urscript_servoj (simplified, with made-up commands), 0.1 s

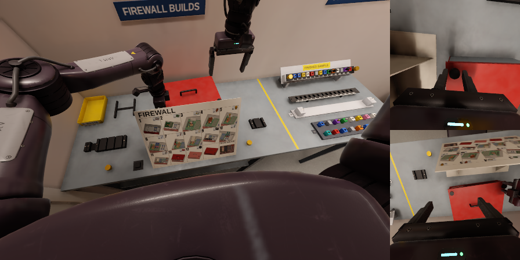R joints 135 27 -132 89 -73 39 143, 536 -202 340, 0 0 -100, 0 100 0, 110. L joints 92 12 -110 64 -73 10 54, 573 77 114, 0 0 -100, 100 0 0, 34. Torso joints 815. Base. Camera 123 -12 668, 48 -8 -87, -17 -99 0
right: servoj([2.3623, 0.4734, -2.3093, 1.5549, -1.2747, 0.6878, 2.4932])
right: rq_move(0)
left: servoj([1.5987, 0.2088, -1.9124, 1.1196, -1.2765, 0.1672, 0.9340])
left: rq_move(175)
set_torso([0.815])
set_base([0.000, 0.000, 0.0000])

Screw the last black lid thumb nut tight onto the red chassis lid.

left: servoj([1.5989, 0.2086, -1.9127, 1.1195, -1.2766, 0.1676, 0.9322])
left: rq_move(224)
set_base([0.000, 0.000, -0.0002])
